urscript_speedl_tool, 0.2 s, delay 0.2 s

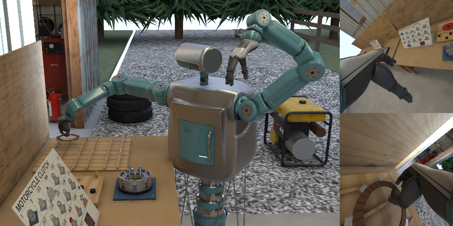R -571 727 2069, -5 100 6, -63 -8 77, 7, tips 18 31 106, 18 62 108, 6 44 71. L 237 280 1400, 0 100 0, 63 0 78, 96, tips 15 12 123, 21 -106 124, 4 -106 125. Base. Camera 776, 0 28 96, 100 0 0

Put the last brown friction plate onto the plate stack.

speedl(in_tool([0.047, -0.197, -0.042, 0.02, 0.04, -0.70]), a=5) # right
rq_move(255) # right
set_thumb([0.000, 0.000, 0.000]) # right
set_index([0.000, 0.000, 0.000]) # right
set_middle([0.000, 0.000, 0.000]) # right
speedl(in_tool([0.000, 0.000, 0.000, 0.00, 0.00, 0.00]), a=5) # left
rq_move(0) # left
set_thumb([0.000, 0.000, 0.000]) # left
set_index([0.000, 0.000, 0.000]) # left
set_middle([0.000, 0.000, 0.000]) # left
set_base([0.000, 0.000, 0.00])
